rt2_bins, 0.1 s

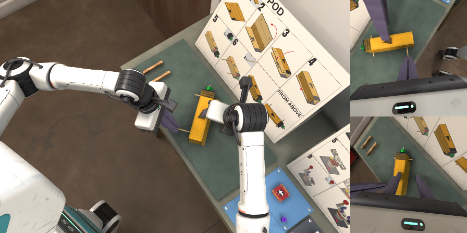R 572 -16 55, 12 35 -93, 40 -87 -28, 54. L 474 63 33, 15 -34 -93, -91 -41 0, 2. Base. Camera 277 -145 940, 23 24 -94, 65 -76 -3

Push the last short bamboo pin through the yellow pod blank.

0 128 128 128 128 128 128 148 130 124 128 128 128 128 254 128 128 128
